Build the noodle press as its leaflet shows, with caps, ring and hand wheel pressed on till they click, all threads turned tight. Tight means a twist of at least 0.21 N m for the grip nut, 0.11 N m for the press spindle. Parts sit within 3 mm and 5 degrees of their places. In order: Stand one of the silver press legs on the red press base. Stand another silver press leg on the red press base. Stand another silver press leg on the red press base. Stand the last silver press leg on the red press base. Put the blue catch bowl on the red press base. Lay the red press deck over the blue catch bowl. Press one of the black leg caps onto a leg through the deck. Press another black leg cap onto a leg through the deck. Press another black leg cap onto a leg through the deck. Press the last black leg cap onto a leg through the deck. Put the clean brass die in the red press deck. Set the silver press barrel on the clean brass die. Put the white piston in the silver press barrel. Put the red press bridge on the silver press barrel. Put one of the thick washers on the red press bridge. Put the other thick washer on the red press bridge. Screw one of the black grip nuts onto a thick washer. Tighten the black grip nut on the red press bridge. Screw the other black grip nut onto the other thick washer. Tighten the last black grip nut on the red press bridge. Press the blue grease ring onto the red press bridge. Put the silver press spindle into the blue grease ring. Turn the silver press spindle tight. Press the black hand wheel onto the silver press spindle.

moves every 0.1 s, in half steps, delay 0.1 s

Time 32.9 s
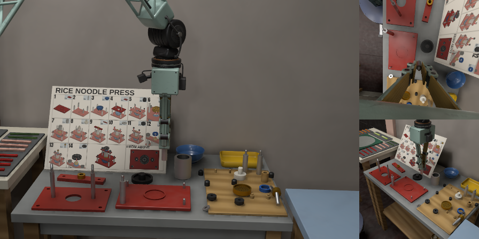C517 R491621584500600500502500600016e431457521

R543500456499508499500 B500500522
R542500457499508499500 B500500522
R539500460499508499500 B500500521
R538498461499508499500 B500500520
R536500463500508500500 B500500519
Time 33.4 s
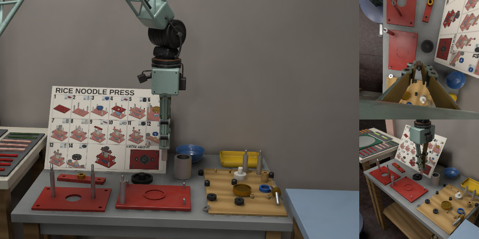C517 R491621584500600500501500600016e431457521

R534500466500508500500 B500500518
R532500470500506500500 B500500517
R528500474499506499500 B500500515
R525500474499506499500 B500500513
R521500479499504499500 B500500511
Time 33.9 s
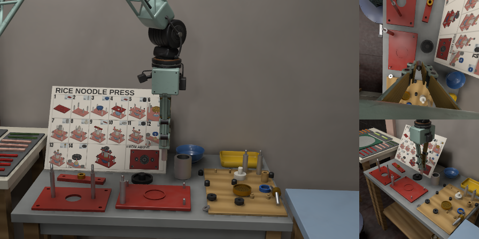C517 R491621584500600500502500600016e431457521

R518498481500504500500 B500500510
R514500486500504500500 B500500508
R511500489 B500500506
R508500494 B500500504
hold
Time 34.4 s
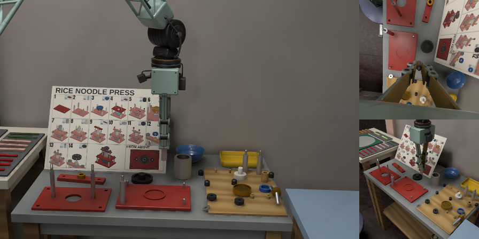C517 R491621584500600500501500600016e431456521

hold
hold
R486502494
R467504488
R446506478
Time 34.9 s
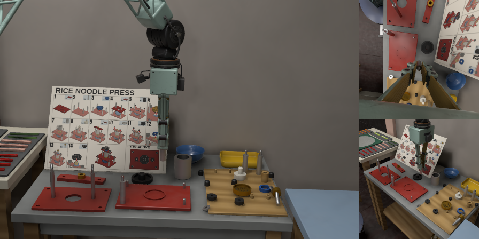C517 R488621583500600500501500600016e429455521

R428506471
R418512467
R418518467
R432524472
R449526481
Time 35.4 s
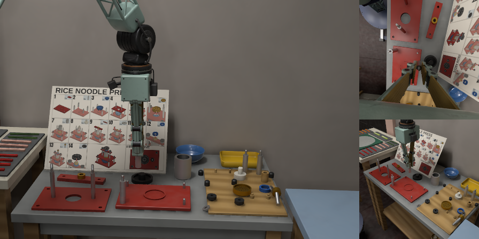C517 R467626575502600500501500600016e419449518

R472526489
R486524494
hold
R500504500
hold
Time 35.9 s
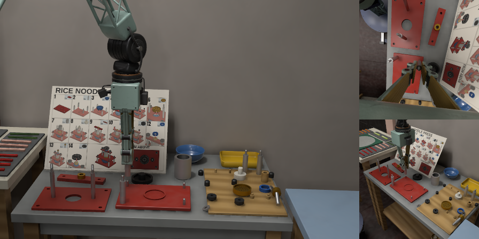C517 R463630574500600500501500600016e419450520

hold
hold
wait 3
R499512501
R499524501
R500530500
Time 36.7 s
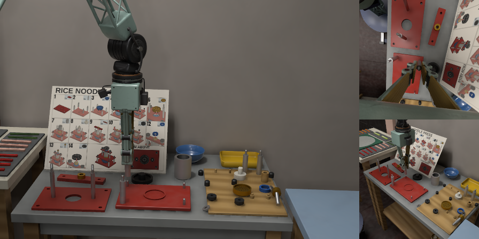C517 R463632574500600500501500600016e420452522

R499526499
R500524500
R500522500
R500516500
R499510499
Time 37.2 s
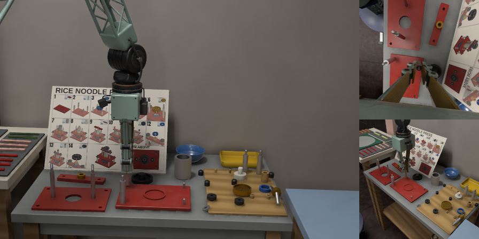C517 R463639574500600499501501600016e423455525

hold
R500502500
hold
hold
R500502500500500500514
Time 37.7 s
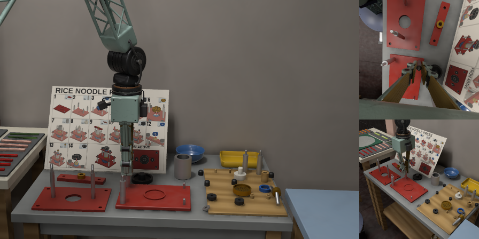C517 R463640574500600499501501600016e423455526

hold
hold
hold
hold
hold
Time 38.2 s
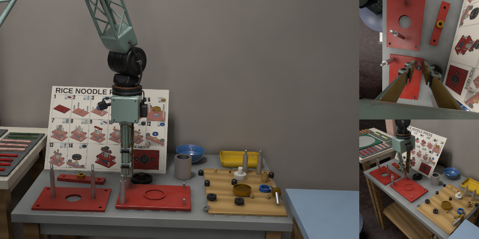C517 R462640574500600499501501600030e423455526

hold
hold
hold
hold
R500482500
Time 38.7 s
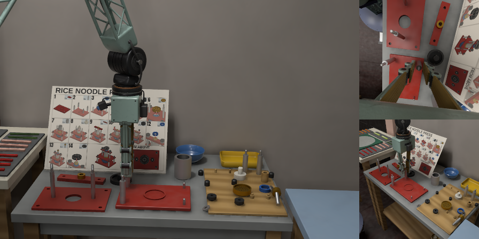C517 R462640574500600499501501600030e423455526

R500460500500500500504
R500440500
R506434503
R528442511499502501500
R557460522500504503500
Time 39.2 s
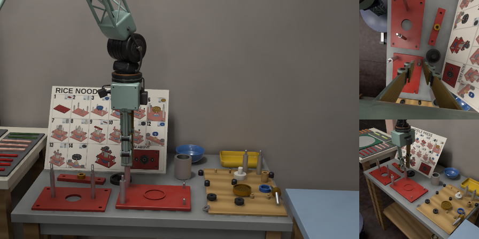C517 R464627574501600500501500600034e418449518

R584482532500506503500
R599492536500508500500
R604502540500508497500
R604504540500508497500
R604506540501508499500
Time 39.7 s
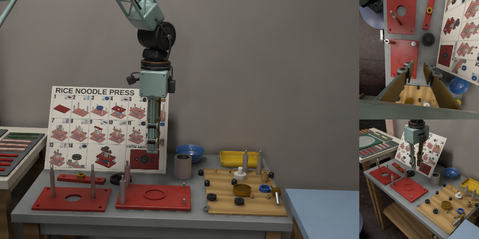C517 R488622583498600499508501600034e432458522

R606506540503508497500
R605506539501508496500
R605506539501508496500
R604508540503508494500
R605506539503508494500
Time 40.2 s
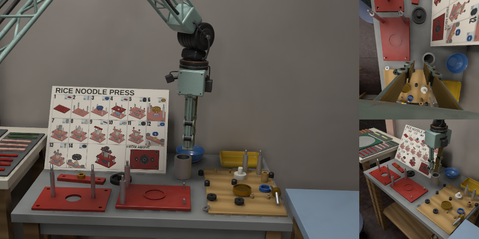C517 R516623593497600499515502599034e449473529

R605506539503508494500
R606508540501508496500
R602508541501508496500
R601508540503508494500
R591506533504508496500
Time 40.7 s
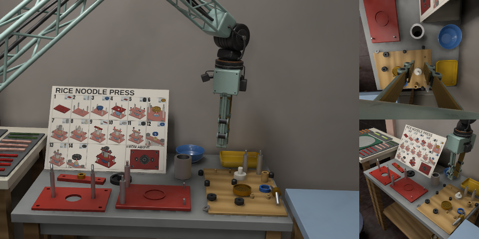C517 R544624604498600498522502597034e465493536

R575506529504506496500
R554508522503504494500
R536504515
R518502507501502496500
hold
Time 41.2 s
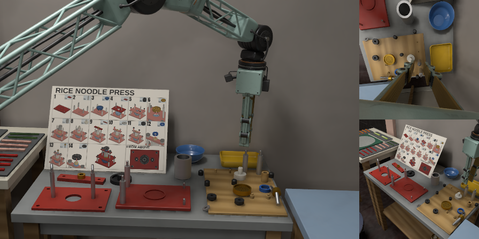C517 R560625610499600499526501596034e473506539

R500502500
hold
hold
hold
hold
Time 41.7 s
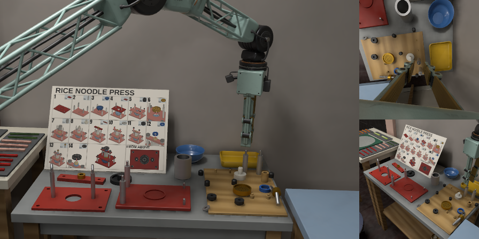C517 R560625610500600500527500596034e473505539

hold
hold
R500512500
R501526499
R501542499
R499550499
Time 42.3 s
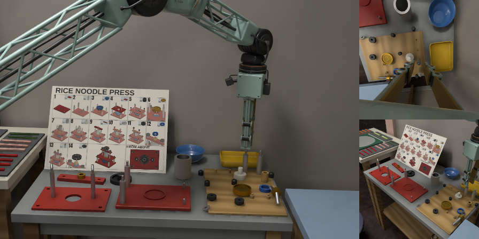C517 R560630609500600500527500596034e474507540

R499552499
R500546500
R500532500
R500520500
R500508500
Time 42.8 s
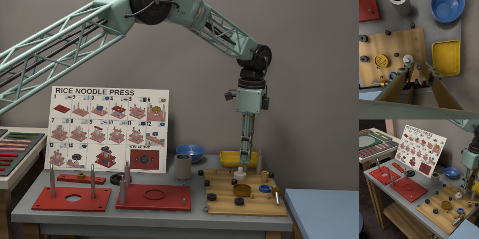C517 R560641609500600500527500596034e475511541

R500504500
hold
R500500500500500500474
hold
hold
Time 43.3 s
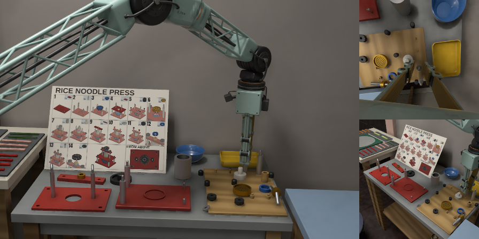C517 R560641609500600500527500596023e475511541

hold
hold
hold
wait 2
R500482500
R499462499
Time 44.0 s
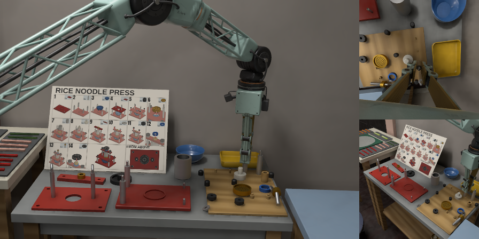C517 R560641609500600500527500596016e475511541

R491442489500498500500
R480438475500496500500
R460448452500494500500
R443468433500492503500
R436488420499492504500
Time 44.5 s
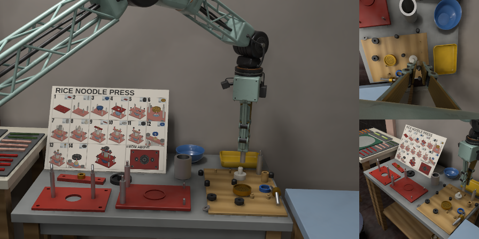C517 R554628602501600501523499597016e467492532

R434496419497492503500
R433504420497490503500
R433504417496490504500
R434506419496490504500
R436506420496492504500
